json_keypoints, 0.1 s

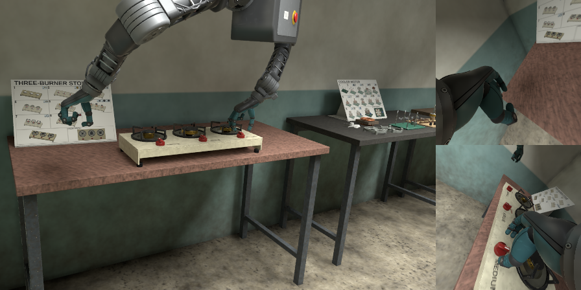R 124 -195 119, 5 -1 -100, 74 67 3, 55, tips 15 11 124, 24 81 125, 6 82 125, -10 40 66. L 486 399 177, 0 -1 -100, -92 -39 0, 18, tips 17 -24 106, 17 -71 107, 6 -43 74, -10 -40 66. Base. Camera -439 1311 490, 39 -88 -27, -90 -42 6
{"right": {"points": [117.1, -193.7, 239.2, 95.6, -220.4, 118.2, 151.5, -169.8, 120.6], "thumb": [14.8, 11.4, 124.2], "index": [23.9, 81.5, 125.0], "middle": [5.9, 82.2, 125.2], "ring": [-10.0, 40.2, 65.6]}, "left": {"points": [485.9, 400.3, 296.5, 468.7, 391.8, 176.5, 504.2, 406.6, 176.5], "thumb": [16.7, -23.6, 106.3], "index": [17.2, -70.7, 107.1], "middle": [6.0, -43.4, 74.2], "ring": [-9.8, -40.2, 65.8]}, "base": [0.0, 0.0, 0.000]}

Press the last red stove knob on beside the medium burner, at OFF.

{"right": {"points": [121.8, -198.5, 251.2, 100.1, -225.4, 130.1, 156.6, -174.2, 132.7], "thumb": [14.9, 10.9, 124.2], "index": [23.9, 81.8, 125.0], "middle": [5.8, 82.6, 125.1], "ring": [-10.0, 40.0, 65.9]}, "left": {"points": [486.3, 400.1, 296.6, 469.1, 391.6, 176.6, 504.6, 406.5, 176.7], "thumb": [16.7, -23.5, 106.3], "index": [17.2, -70.8, 107.2], "middle": [6.2, -43.2, 73.5], "ring": [-9.8, -40.2, 65.9]}, "base": [-0.1, 0.0, 0.000]}
